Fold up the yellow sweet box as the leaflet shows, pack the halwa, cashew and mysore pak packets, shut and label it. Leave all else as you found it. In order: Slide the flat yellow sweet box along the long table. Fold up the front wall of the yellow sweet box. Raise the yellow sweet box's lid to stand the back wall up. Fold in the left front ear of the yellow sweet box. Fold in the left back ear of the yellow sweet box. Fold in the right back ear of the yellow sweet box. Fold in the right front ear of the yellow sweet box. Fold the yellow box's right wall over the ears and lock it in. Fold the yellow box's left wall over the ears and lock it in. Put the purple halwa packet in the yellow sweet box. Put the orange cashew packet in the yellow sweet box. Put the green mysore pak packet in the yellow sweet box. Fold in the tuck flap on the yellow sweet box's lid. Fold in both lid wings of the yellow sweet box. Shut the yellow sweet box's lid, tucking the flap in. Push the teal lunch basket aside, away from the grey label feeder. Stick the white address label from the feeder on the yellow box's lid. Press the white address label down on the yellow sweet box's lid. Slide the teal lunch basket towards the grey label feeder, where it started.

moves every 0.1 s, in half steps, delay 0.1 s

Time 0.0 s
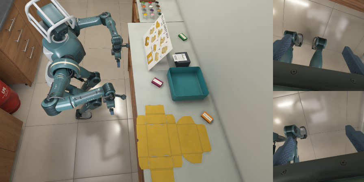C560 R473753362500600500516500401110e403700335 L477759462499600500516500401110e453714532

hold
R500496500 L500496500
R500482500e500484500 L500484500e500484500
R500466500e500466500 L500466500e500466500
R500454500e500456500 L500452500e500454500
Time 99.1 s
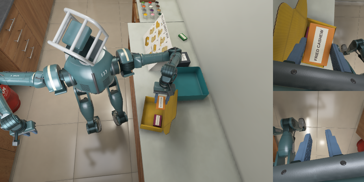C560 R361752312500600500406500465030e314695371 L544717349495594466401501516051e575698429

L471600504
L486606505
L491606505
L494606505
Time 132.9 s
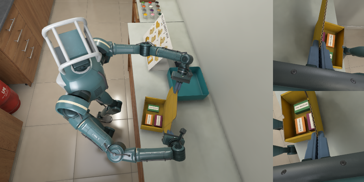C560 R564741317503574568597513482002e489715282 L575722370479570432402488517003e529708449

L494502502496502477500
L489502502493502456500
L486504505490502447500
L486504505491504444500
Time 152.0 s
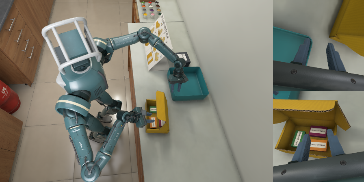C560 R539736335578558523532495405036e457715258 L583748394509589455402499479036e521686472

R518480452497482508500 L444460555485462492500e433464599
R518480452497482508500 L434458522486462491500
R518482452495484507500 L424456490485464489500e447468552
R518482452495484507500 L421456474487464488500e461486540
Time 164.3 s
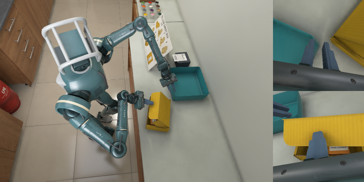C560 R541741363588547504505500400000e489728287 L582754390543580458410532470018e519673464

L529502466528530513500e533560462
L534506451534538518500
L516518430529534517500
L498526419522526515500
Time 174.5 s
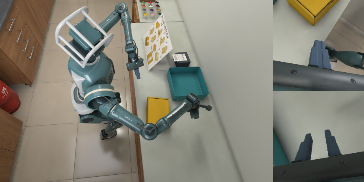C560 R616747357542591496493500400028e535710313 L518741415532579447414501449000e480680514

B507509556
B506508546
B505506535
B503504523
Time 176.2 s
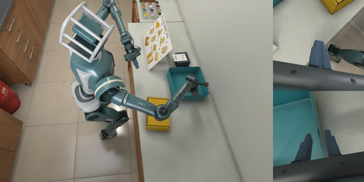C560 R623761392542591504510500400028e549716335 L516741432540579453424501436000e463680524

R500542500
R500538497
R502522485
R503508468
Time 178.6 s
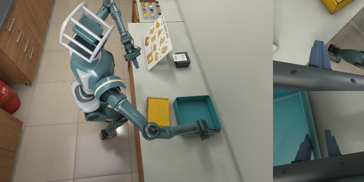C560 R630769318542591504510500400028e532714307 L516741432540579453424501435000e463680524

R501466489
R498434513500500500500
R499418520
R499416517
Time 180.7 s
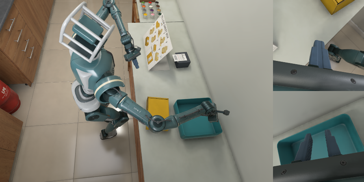C560 R649743351570571511495520402028e541708317 L516741432540579453424501435000e463680524

R534492659544498469500e523506538
R518492674551492473500e524506543
R497490687557484476500e522506542
R474492694559478485500e521502545
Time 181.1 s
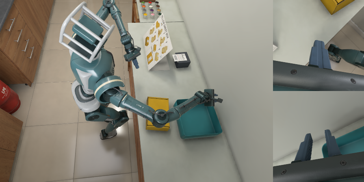C560 R653741387580547537507554416028e546709327 L516741432540579453424501435000e463679524

R449494692561470494500e521500545
R427496685559464504500e516498542
R407500673557458513500
R394504655553456520500e512502540
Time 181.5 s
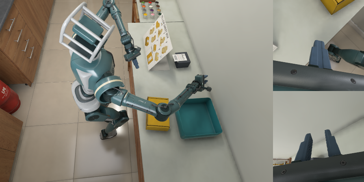C560 R638741427565526572522584450028e550709336 L516741432540579453424501435000e463679524

R387508632544456525500e510500539
R384512611537456529500e508500533
R390508590531458529500e508496533
R401512569522464528500e507498529
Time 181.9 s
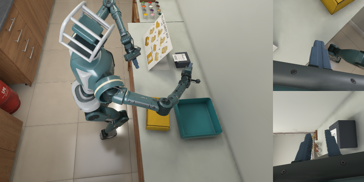C560 R613743451535512593513597482028e552710344 L516741432540579453424500436000e463680524

R415504552517470525500
R433508536510476520500
R455506521508482515500
R477502510504490507500
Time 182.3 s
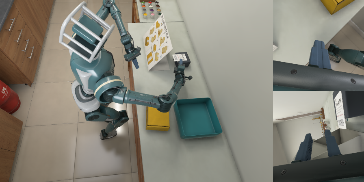C560 R599744459515507599500600493028e553709348 L516741432540579453424501435000e463679524

hold
R499498501
hold
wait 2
R495526512500498500500
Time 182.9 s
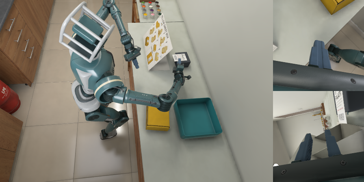C560 R597744459514507599499600493028e553709348 L516741432540579453424501436000e463679524

R490554528500494500500
R490570533
R494566532500498500500
R498560534500498500500
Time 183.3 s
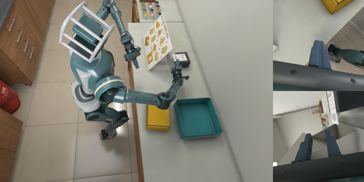C560 R596755465511507599499600493028e553717357 L516741432540579453424501435000e463679524

R502550538
R503532543
R504514544
R505502541
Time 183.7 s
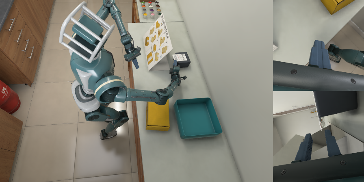C560 R596764473510507599499600493028e551723368 L516741432540579453424501435000e463679524

R505502536
R503502521
hold
hold
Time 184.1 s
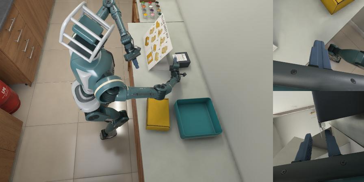C560 R597765480510507599500600493028e550724374 L516741432540579453424501436000e463679524

hold
R504502502500500500472
R508504503
R507504502
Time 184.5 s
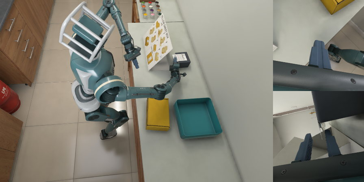C560 R597765480510507599499600493022e550725375 L516741432540579453424501436000e463679524

R503502500
hold
hold
hold
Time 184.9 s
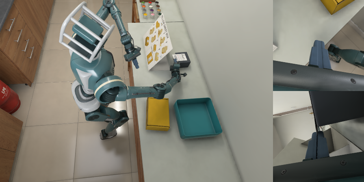C560 R598765480510507599499600493000e549725376 L516741432540579453424501436000e463679524

R503478500
R507454499
R510442494
R509446486
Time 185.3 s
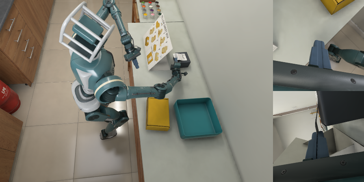C560 R599759480510507599499600493000e551720373 L516741432540579453424501436000e463679524

R506452476
R499456466
R498462459
R497464457501500501500e505468448
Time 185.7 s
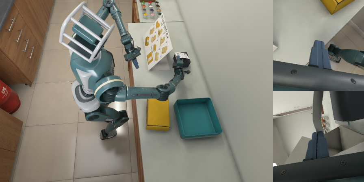C560 R600749474510507599500600493000e553713364 L516741432540579453424501436000e463680524

R496464456e504464453
R495466459e501468456
R497480476
R499496493
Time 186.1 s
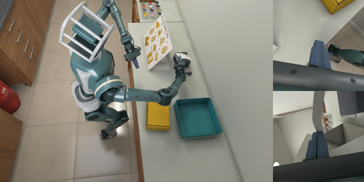C560 R599742465510507599499600493000e554707355 L516741432540579453424501436000e463679524

hold
hold
B500500499
B500499490
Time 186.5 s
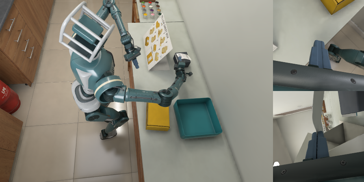C560 R599742465510507599499600493000e554707355 L516741432540579453424501436000e463679524

B499497473
B498494455
B498493443
B498492438
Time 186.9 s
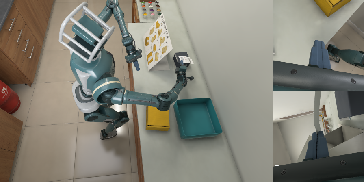C560 R604742448519507598498600493000e547707340 L519741423535579450418501443000e477679519

B498493439
B498494448
B498496463
B499498481
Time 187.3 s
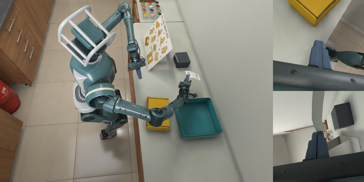C560 R609742416535507593497600494000e536707321 L521741406526579445409501458000e495679508

hold
hold
hold
hold
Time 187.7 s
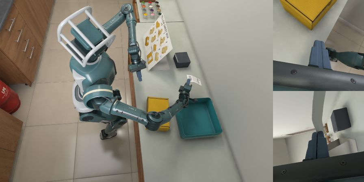C560 R609742413537507593497600494000e536707320 L521741405525579444409501459000e496679508

R461500468 L500500500500500500530
R421502439500498500500
R404500422
R404500425
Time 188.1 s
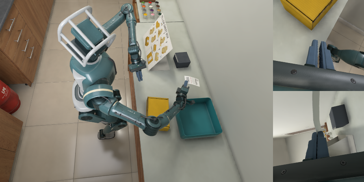C560 R599742405537507593497600494000e528706304 L521741405525579444409501459015e495679508

R404500425500498500500
R404500425500496500500 L503498495
R404500425 L525492467501502501500
R404502425 L548484439503504500500
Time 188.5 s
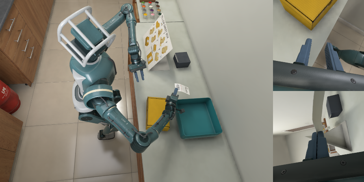C560 R579741389536507593497600494000e511705286 L522741404525579444409500459030e498679505

R403502423500498500500 L558482424503506500500
R403502423500496500500 L559482421501506501500
R404500425 L559488421501506501500e542502417
R408504424 L559498421503504500500
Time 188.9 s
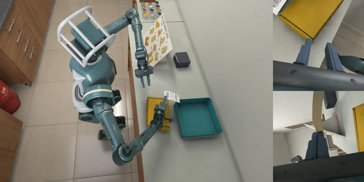C560 R559741373535507593498600494000e487706273 L534737388522580444407500463030e508679489

R417516419 L557506420503504500500
R431526417499496501500e402498483 L559510421503506500500
R451528426 L559514421503506500500
R465528440 L559514421503504500500
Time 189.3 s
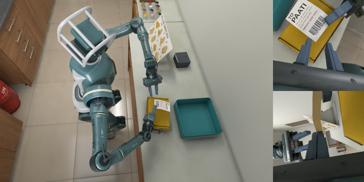C560 R543745356534507594498600493000e466706269 L547739370519582446405500468030e515685470

R482518465 L557514425500504500500
L554512431500504500500e507532411
R500500500 L547510442503504500500e498522416
L535508453
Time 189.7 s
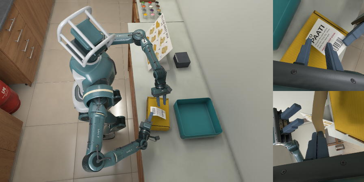C560 R540748350533507594498600493000e463706269 L558741355516583446404499471030e517692450

L521504473
hold
L501500501499500499500
hold
